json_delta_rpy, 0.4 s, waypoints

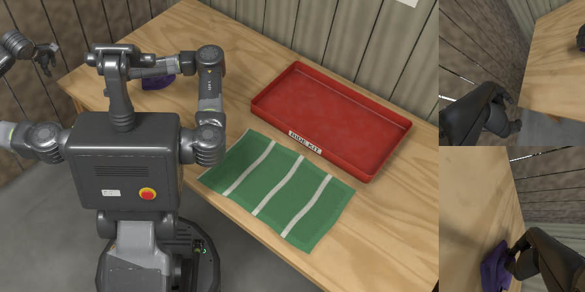R 544 33 839, 36 -59 -72, 85 52 0, 0, tips 14 30 124, 18 45 124, 6 45 62, -10 43 56, -22 42 50. L 463 349 928, 0 0 -100, -100 0 0, 24, tips 15 -20 124, 15 -73 125, 7 -44 74, -10 -40 66, -21 -39 59. Base. Camera -640 -263 1968, 60 1 -80, 2 -100 0

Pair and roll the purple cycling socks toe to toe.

{"right": {"position": {"x": -2.4, "y": 3.0, "z": 0.9}, "grip": 0.34, "thumb": {"thumb_x": 1.8, "thumb_y": -24.9, "thumb_z": 0.0}, "index": {"index_x": -2.4, "index_y": 40.7, "index_z": 2.2}, "middle": {"middle_x": 0.0, "middle_y": -3.3, "middle_z": 9.5}, "ring": {"ring_x": 0.0, "ring_y": -2.0, "ring_z": 7.0}, "little": {"little_x": -0.1, "little_y": -1.2, "little_z": 6.2}}, "left": {"position": {"x": 0.0, "y": -0.1, "z": -0.1}, "thumb": {"thumb_x": -0.1, "thumb_y": -0.1, "thumb_z": 0.0}, "index": {"index_x": 0.1, "index_y": -0.6, "index_z": 0.7}, "middle": {"middle_x": 0.0, "middle_y": 0.3, "middle_z": 0.5}, "little": {"little_x": -0.6, "little_y": -0.1, "little_z": -0.4}}, "base": {"forward": -0.1, "left": 0.2, "turn_left": 0.0}}
